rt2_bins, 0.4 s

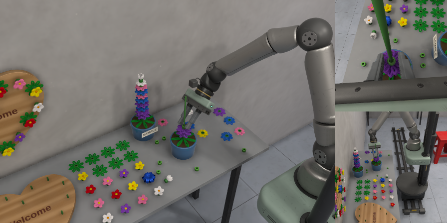R 446 294 148, -13 70 -71, 98 18 0, 26. Camera -311 879 1050, 62 -42 -66, -55 -83 1

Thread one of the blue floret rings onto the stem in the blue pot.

0 139 108 136 128 128 124 123
